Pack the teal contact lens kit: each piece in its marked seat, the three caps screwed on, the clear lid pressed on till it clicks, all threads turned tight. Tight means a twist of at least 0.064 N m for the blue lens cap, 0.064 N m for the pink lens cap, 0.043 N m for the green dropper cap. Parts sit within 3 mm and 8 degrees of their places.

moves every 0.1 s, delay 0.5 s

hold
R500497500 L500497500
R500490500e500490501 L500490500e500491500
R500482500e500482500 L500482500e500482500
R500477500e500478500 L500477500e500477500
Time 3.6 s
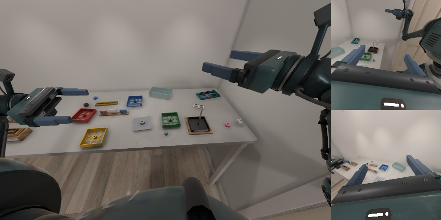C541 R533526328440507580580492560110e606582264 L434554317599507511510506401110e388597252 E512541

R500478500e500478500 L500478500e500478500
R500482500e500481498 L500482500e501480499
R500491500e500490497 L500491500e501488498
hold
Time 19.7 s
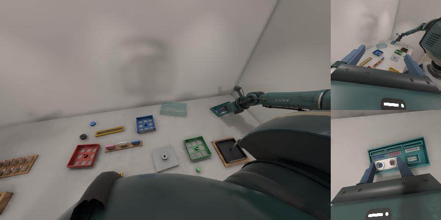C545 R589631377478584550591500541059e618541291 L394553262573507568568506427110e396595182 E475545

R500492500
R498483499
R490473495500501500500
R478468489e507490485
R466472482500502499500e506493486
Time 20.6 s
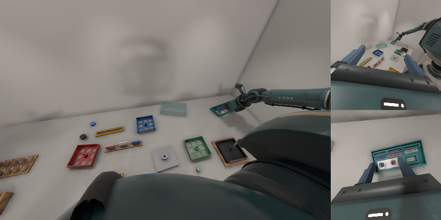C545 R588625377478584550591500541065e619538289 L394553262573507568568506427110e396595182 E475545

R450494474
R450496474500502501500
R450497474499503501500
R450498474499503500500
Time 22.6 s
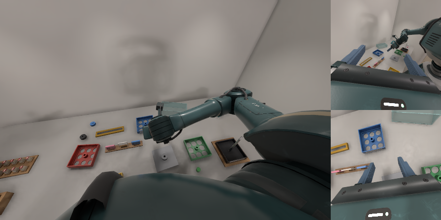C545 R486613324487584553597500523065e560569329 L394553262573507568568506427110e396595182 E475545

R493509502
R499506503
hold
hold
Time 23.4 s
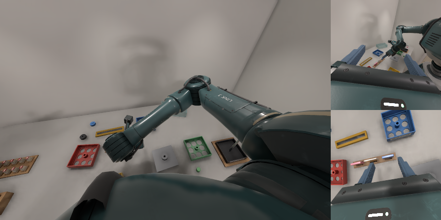C545 R461619315489584553598500520065e527559330 L394553262573507568568506427110e396595182 E475545

R502514510
R500518513
R499517512
R499513508
R499508505
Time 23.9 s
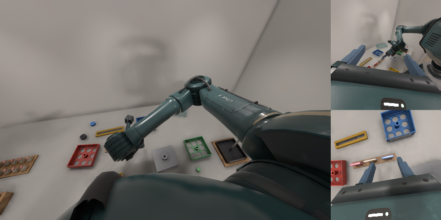C545 R462620316489584553598500520057e527559331 L394553262573507568568506427110e396595182 E475545

R499505503
hold
hold
hold
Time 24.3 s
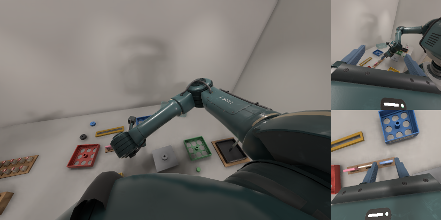C545 R462627321489584553598500520048e529561330 L394553262573507568568506427110e396595182 E475545

hold
R500500500500500500487
hold
hold
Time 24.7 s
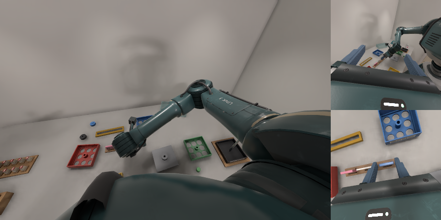C545 R462629322489584553598500520048e530563330 L394553262573507568568506427110e396595182 E475545

hold
hold
R500500500500500500495
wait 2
R500492500
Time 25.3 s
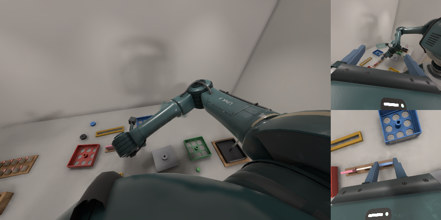C545 R462629322489584553598500521039e530562330 L394553262573507568568506427110e396595182 E475545

R502484501
R510473505
R520468510500499500500
R532472518500498500500e540477511
R541481523500498500500e550479508
R547488525500498500500e558483503
R548491525500498499500e560485498
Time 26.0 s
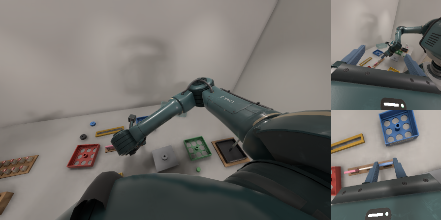C545 R462624322489584553598500521039e530561331 L394553262573507568568506427110e396595182 E475545

R548493526500497499500e562485492
R548495526500497500500e562488485
R548496526500498500500e562489480
R549497525500498500500e560490474
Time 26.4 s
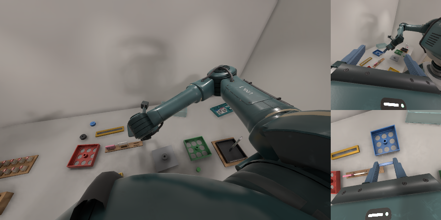C545 R474614329487584553597500523039e546552335 L394553262573507568568506427110e396595182 E475545

R548498526500498500500
R548499526501498500500
R549500526500498499500
R549500525500498499500
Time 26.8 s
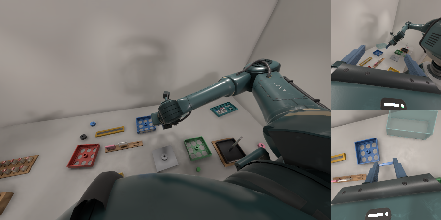C545 R497611340485584552596500527039e572546331 L394553262573507568568506427110e396595182 E475545

R548500526500498500500
R548501526500498500500
R549502526500497500500
R548503525
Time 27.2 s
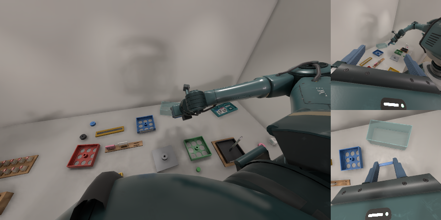C545 R517610351483584552595500530039e596543319 L394553262573507568568506427110e396595182 E475545

R548504525501498500500
R548505525501497500500
R548506525500497500500
R548507525500497499500
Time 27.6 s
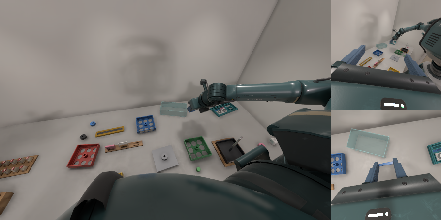C545 R538611362482584551594500533039e611542303 L394553262573507568568506427110e396595182 E475545

R546510525
R543512523500498500500
R534516518500498500500
R523518512
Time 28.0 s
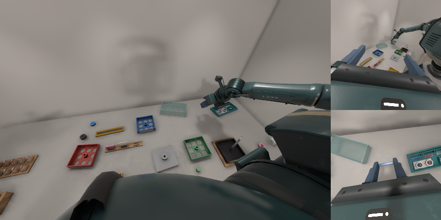C545 R558613372480584551593501537039e617542293 L394553262573507568568506427110e396595182 E475545

R511517506
R503513502
R500507500
hold
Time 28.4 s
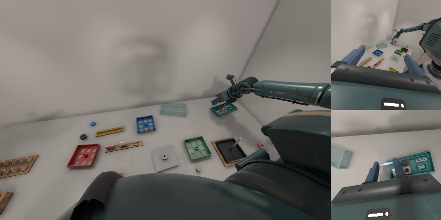C545 R577617382478584550592501539039e618542291 L394553262573507568568506427110e396595182 E475545

hold
hold
hold
hold
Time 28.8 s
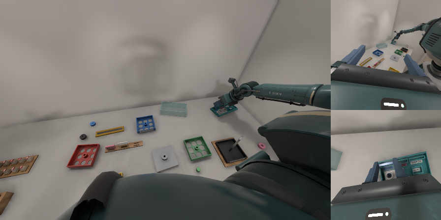C545 R582623385478584550592500540039e616543294 L394553262573507568568506427110e396595182 E475545

hold
R499502499500499500500
R498505499
R499508499
R500510500
R500510500
R500508500
R500506500
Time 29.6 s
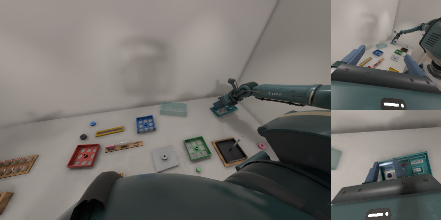C545 R581624384478584549591500541039e616543294 L394553262573507568568506427110e396595182 E475545

R500507500
hold
hold
R500504500
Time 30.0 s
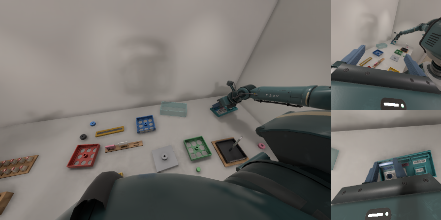C545 R581627384478584550591500541039e615543296 L394553262573507568568506427110e396595183 E475545

R500501499
hold
R500501499
R500501499
R500502499
R500503500
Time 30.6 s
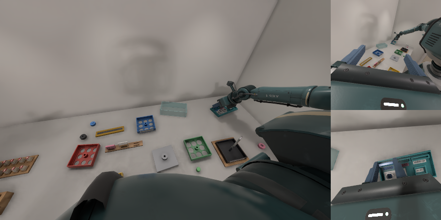C545 R581627384478584550591500541039e615543296 L394553262573507568568506427110e396595183 E475545

R500503500
R500502500
hold
hold
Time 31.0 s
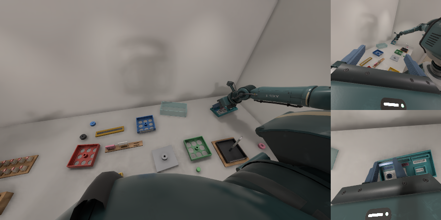C545 R581628384478584550591500541039e615543296 L394553262573507568568506427110e396595182 E475545

hold
hold
R501500500
hold
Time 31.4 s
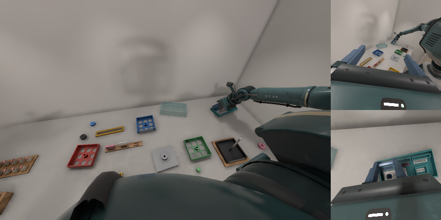C545 R581629384478584549591500541039e615544296 L394553262573507568568506427110e396595182 E475545

hold
hold
R500502500
R500504500
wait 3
R500501500499500500510
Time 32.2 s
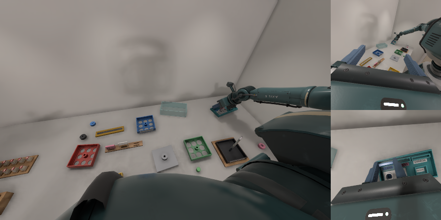C545 R581629384478584549591500541039e615544296 L394553262573507568568506427110e396595182 E475545

R500500500499500500507
R500499500
hold
hold
hold
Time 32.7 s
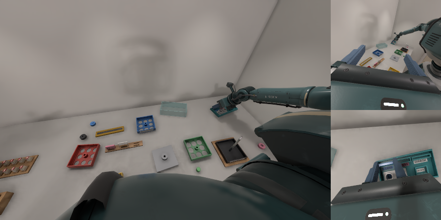C545 R581629384478584550591500541039e615544296 L394553262573507568568506427110e396595183 E475545

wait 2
R500493500500500500506
R498485498
R486479491
R471477483500501500500
R460481476500502500500
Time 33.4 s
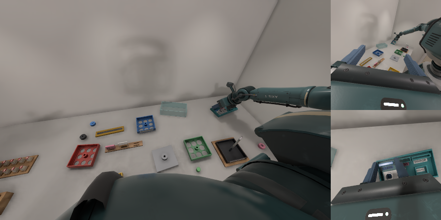C545 R581629384478584549591500541046e615544296 L394553262573507568568506427110e396595182 E475545

R457486473501502500500
R455490472500502500500
R454492473500503500500
R453493473
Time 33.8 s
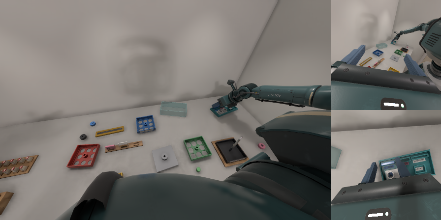C545 R579624382478584549591500541052e616543294 L394553262573507568568506427110e396595182 E475545

R453494473500502500500
R453494472500503501500
R453495472
R453495472500502500500e479504531
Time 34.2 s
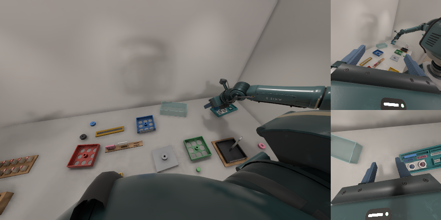C545 R561617372479584550592500538052e618542291 L394553262573507568568506427110e396595183 E475545

R453496472500502500500e471503536
R452496473500503500500e467506538
R453497472e459509538
R452498472499502500500e453510538
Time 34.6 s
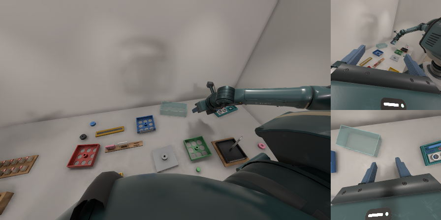C545 R542614360481584551594500535052e614543298 L394553262573507568568506427110e396595182 E475545

R452498473500503500500e447512536
R452498472e442511532
R453498472500502501500e438510526
R452499473500502500500
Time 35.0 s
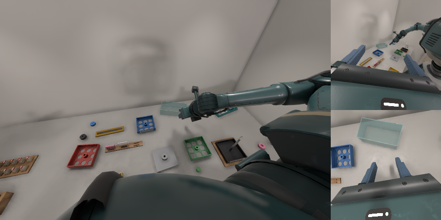C545 R522612348483584552595500532052e603546312 L394553262573507568568506427110e396595182 E475545

R452499473500502500500
R452500473500502500500
R452500473500502500500
R451501473500502500500e433502497
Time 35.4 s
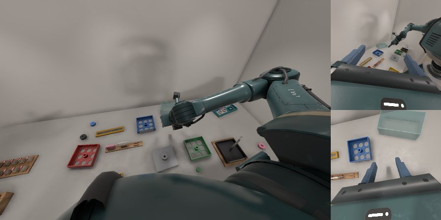C545 R502611337485584552596500529052e581550327 L394553262573507568568506427110e396595182 E475545

R451502474500502501500e436495493
R452504476500502501500e441496488
R455506478499502500500e446492485
R463510486e460495486
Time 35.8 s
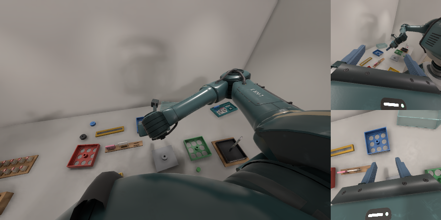C545 R482611326486584553597500525052e554556334 L394553262573507568568506427110e396595182 E475545

R472513494e476503489
R485514501500500501500e489508493
R494510504e498504498
R499506503
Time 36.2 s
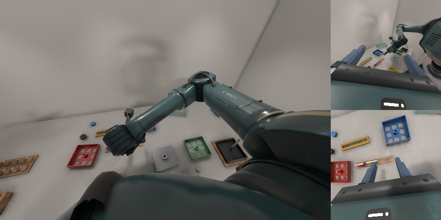C545 R461612315488583554598500522052e527556331 L394553262573507568568506427110e396595183 E475545

R500502501
hold
hold
hold
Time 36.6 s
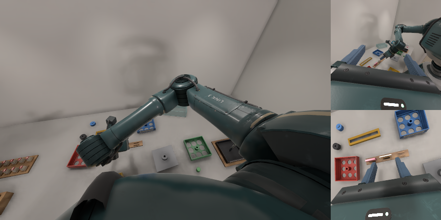C545 R449617312489584554598500520052e514556326 L394553262573507568568506427110e396595182 E475545

R500503503
R499508506
R498515510
R497519512
R498517511
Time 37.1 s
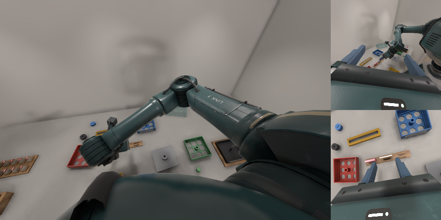C545 R448618313489584554598500521052e514557326 L394553262573507568568506427110e396595182 E475545

R499513508
R499508506
R499505503
hold
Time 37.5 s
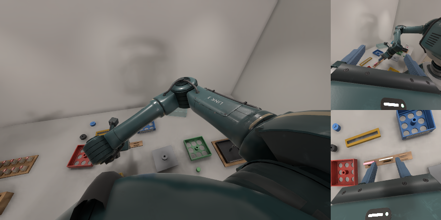C545 R448622316489583554598500521052e515558326 L394553262573507568568506427110e396595182 E475545

hold
hold
R500500500500500500487
hold
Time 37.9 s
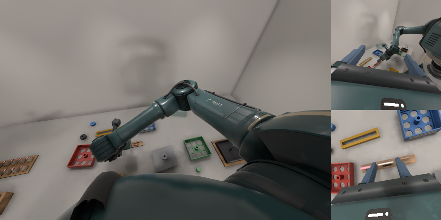C545 R447627319489584554598500521052e516560326 L394553262573507568568506427110e396595182 E475545

hold
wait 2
R500500500500500500495
hold
hold
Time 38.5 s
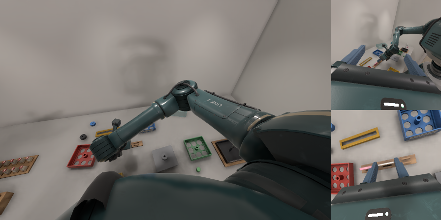C545 R447628319489584554598500521044e516561326 L394553262573507568568506427110e396595182 E475545

R500492500
R502483501
R511474505
R522469511500499500500
R535473517500498500500
R544481522500498500500e548481517
R548488524500498500500e553484513
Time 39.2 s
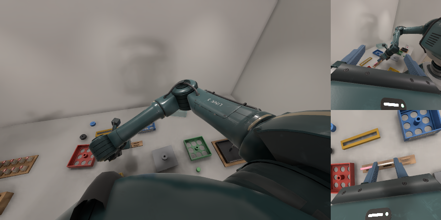C545 R447626319488583554598500521043e516560326 L394553262573507568568506427110e396595182 E475545

R549490524e557485509
R549492524500498499500e559487504
R550494525500498499500e562487499
R549495525500498500500
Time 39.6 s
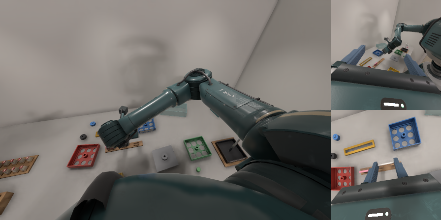C545 R458614324487584553597501523043e526553331 L394553262573507568568506427110e396595182 E475545

R549495524500498500500
R550496524
R551497525501498499500e560491476
R550498525e558492471
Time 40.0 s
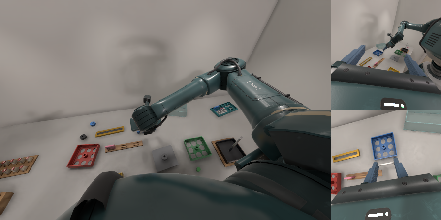C545 R479610334486584553597500526043e550546335 L394553262573507568568506427110e396595183 E475545

R550498525500498500500e554495466
R550498525
R551498525500498500500
R550499524
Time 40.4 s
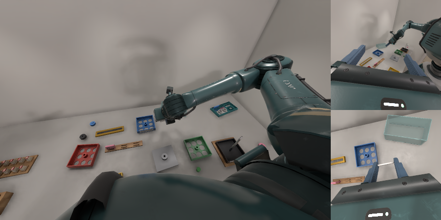C545 R500608344484584553596500528043e577543330 L394553262573507568568506427110e396595183 E475545

R550499524500498500500
R550500524500498500500
R551500525501498499500
R550501524501498499500
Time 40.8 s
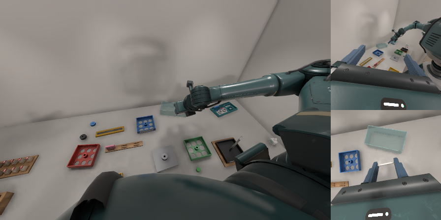C545 R521608354483584552595500531043e599541316 L394553262573507568568506427110e396595182 E475545

R550501524500498500500
R550502524500498500500
R550502524500497500500
R549503524e502502492
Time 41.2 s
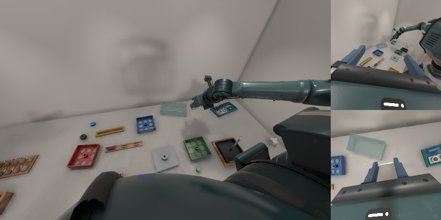C545 R542608365481584552594501534043e613542299 L394553262573507568568506427110e396595182 E475545

R549503524500498499500e500503497
R549504524500498499500e498502502
R549506524500497500500e497500507
R548508523
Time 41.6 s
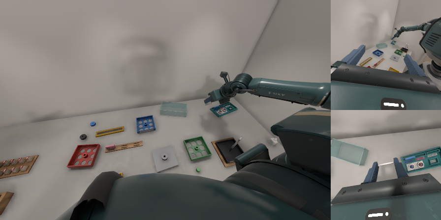C545 R563608375480583551593500536043e618542290 L394553262573507568568506427110e396595183 E475545

R545510522501498500500
R535514518
R525517513
R513516507
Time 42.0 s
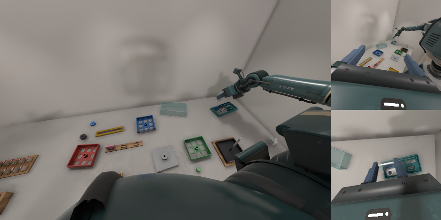C545 R585610385478584550592500539043e619543288 L394553262573507568568506427110e396595183 E475545

R505512502500500499500
R501507500
R500502499
hold
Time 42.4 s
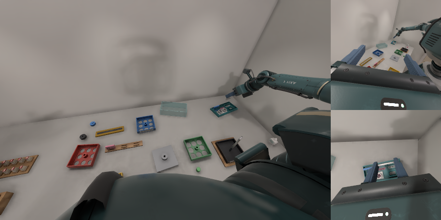C545 R602615393477583550591500541043e616542294 L394553262573507568568506427110e396595182 E475545

hold
hold
hold
hold
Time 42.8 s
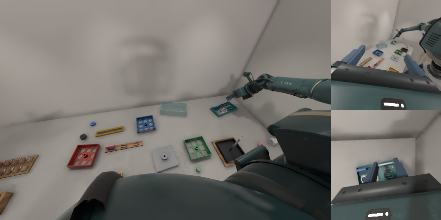C545 R604619394478583550591500541043e614543298 L394553262573507568568506427110e396595182 E475545

R500504500
R500509500
R500514500499500501500
R500516500
R500514500
R500511500
R500508500
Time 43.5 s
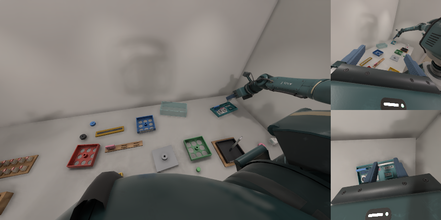C545 R604619394478583550591500541043e614543298 L394553262573507568568506427110e396595183 E475545

R500506500
R500504500
R500503500
hold
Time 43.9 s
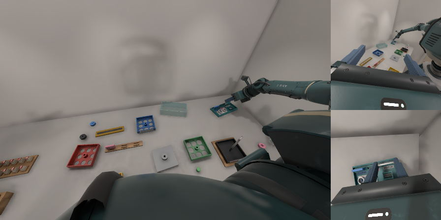C545 R604625394477584550591501541043e613544300 L394553262573507568568506427110e396595182 E475545

hold
R500501500500499500510
R500500500500499500507
R500498501500500500500
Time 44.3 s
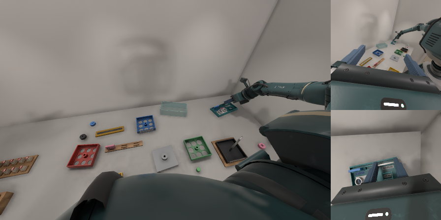C545 R604628394477584550591501541043e612545302 L394553262573507568568506427110e396595183 E475545

R500498500
hold
hold
hold
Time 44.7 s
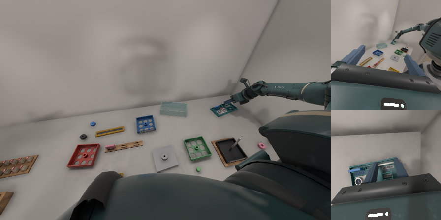C545 R604628394477584550591501542048e612545302 L394553262573507568568506427110e396595183 E475545

hold
hold
R500493500
R497485499
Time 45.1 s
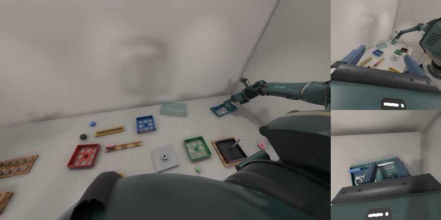C545 R604628394477584550591500542050e612545301 L394553262573507568568506427110e396595183 E475545

R483479492499497499500
R468479485497494499500
R457483480496491498500
R451488477496489498500
